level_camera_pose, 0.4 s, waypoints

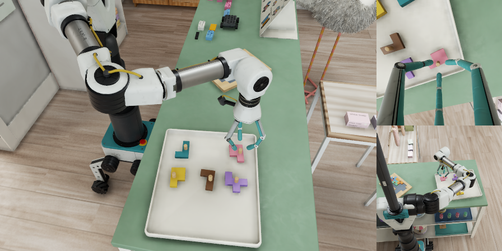R 153 782 605, 0 100 1, 84 0 54, 38, tips 0 -25 199, 22 13 199, -22 12 199. Base. Camera 1660, -3 75 66, 100 3 0
R538696401500600501584500554038t500500500i500500500m500500500 B500500500

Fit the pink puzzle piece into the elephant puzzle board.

R538697400500600500584500554037i499500500m501500500
